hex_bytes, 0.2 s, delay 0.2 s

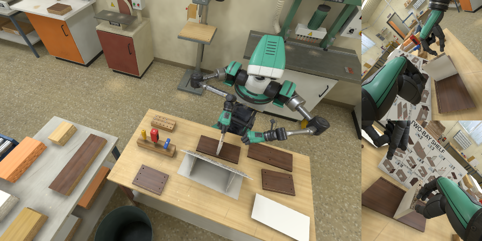R 325 1025 698, -3 99 -14, -34 -14 -93, 14, tips 15 31 125, 23 59 125, 7 62 125, -10 40 66, -21 39 59. L 434 1000 600, -31 95 6, 94 31 -16, 0, tips 21 -44 80, 18 -48 125, 6 -44 74, -10 -41 66, -22 -39 60. Base. Camera 1209, 2 80 60, 100 -3 0

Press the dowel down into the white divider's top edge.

80680174A800800800CC8800800800800800800800800800800800800800800800800800800800800800FFF800800800800800800800800800800800800800800800800800800
